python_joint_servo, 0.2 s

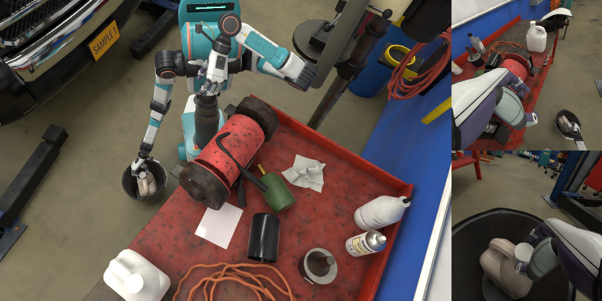R joints -3 9 31 38 -13 10 68, 235 -462 259, 38 14 -91, 33 -94 -1, 38, tips 15 17 122, 21 70 123, 4 70 123, -12 65 120, -28 67 108. L joints 129 18 -54 111 101 -102 112, 339 -82 1193, -15 -45 -88, -99 1 16, 46, tips 15 -17 122, 21 -78 123, 4 -78 123, -13 -78 120, -28 -80 107. Torso joints 244. Camera 981 -165 1926, -45 15 -88, 18 98 7
right.servo_j([-0.045, 0.155, 0.549, 0.672, -0.233, 0.173, 1.195])
right.gripper.move(0.038)
right.move_thumb(0.015, 0.017, 0.122)
right.move_index(0.021, 0.070, 0.123)
right.move_middle(0.004, 0.070, 0.123)
right.move_ring(-0.012, 0.065, 0.120)
right.move_little(-0.028, 0.067, 0.108)
left.servo_j([2.255, 0.322, -0.940, 1.946, 1.755, -1.783, 1.960])
left.gripper.move(0.046)
left.move_thumb(0.015, -0.017, 0.122)
left.move_index(0.021, -0.078, 0.123)
left.move_middle(0.004, -0.078, 0.123)
left.move_ring(-0.013, -0.078, 0.120)
left.move_little(-0.028, -0.080, 0.107)
torso.move(0.244)

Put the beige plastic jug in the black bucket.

right.servo_j([-0.035, 0.155, 0.557, 0.653, -0.235, 0.184, 1.186])
right.gripper.move(0.024)
right.move_thumb(0.016, 0.028, 0.120)
right.move_index(0.021, 0.062, 0.122)
right.move_middle(0.004, 0.068, 0.123)
left.move_ring(-0.013, -0.079, 0.120)
